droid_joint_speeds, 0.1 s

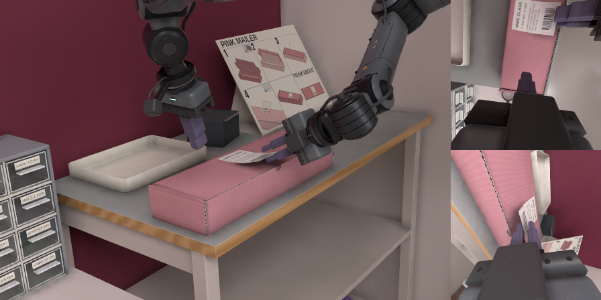R joints 66 15 -119 100 17 -92 15, 504 -7 96, 87 -12 -48, 47 -7 88, 12. L joints 86 30 -97 73 -66 14 37, 583 138 154, -1 -35 -94, -99 13 -4, 0. Torso joints 512. Base. Camera -26 971 464, 52 -79 -31, -84 -53 -5

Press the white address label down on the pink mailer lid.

[0.34, 0.25, -0.43, 0.65, 0.07, -0.26, 0.29, 0.44, -0.12, -0.33, 0.05, -0.10, 0.09, -0.15, 0.20, 1.00, 0.000, 0.000, 0.000, 0.00]
